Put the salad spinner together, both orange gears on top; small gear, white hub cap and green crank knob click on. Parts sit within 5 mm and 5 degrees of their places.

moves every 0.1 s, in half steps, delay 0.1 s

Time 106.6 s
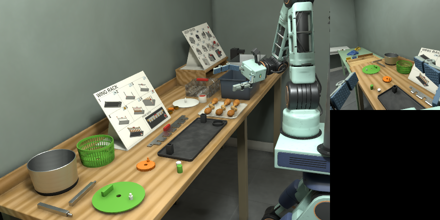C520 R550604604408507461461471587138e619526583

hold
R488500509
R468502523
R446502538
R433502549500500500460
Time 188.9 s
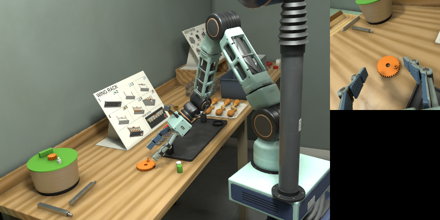C520 R472664575426564480474500596096e546543553

R463540497
R470538496
R480534495
R489528498
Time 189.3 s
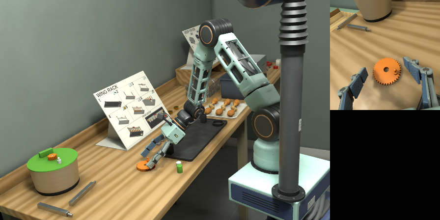C520 R465673574426564479473501596096e540549558

R496516500
hold
hold
R500500500502500501460
R500500500500500500460
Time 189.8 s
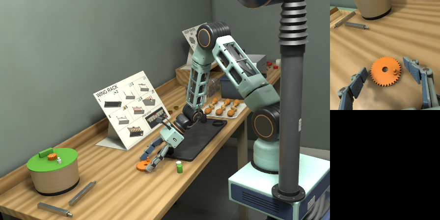C520 R464676574426564479473500596096e538552560

R500500500500500500460
R500500500500500500460
R500500500500500500460
R500500500500500500490
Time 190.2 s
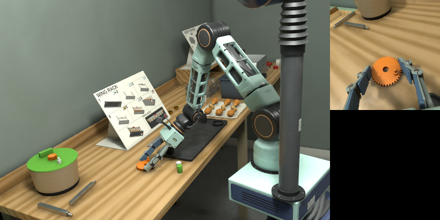C520 R464676574426564480473500596073e538552560

R501500498500500500490
R500500500500500500490
R500498500
R498486499
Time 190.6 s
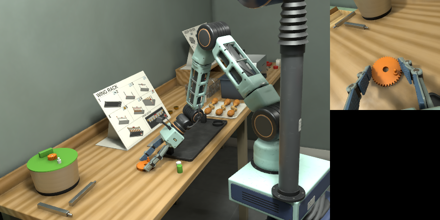C520 R464676574426564480473500596072e538552560

R497474498
R488466493500504500500
R473464487500508500500
R451454477500512500500
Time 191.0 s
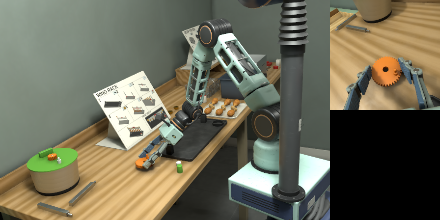C520 R463671574425564481475500597072e540548556

R437444466500516500500
R428440461500518500500
R426442460500518500500
R425444457500518500500
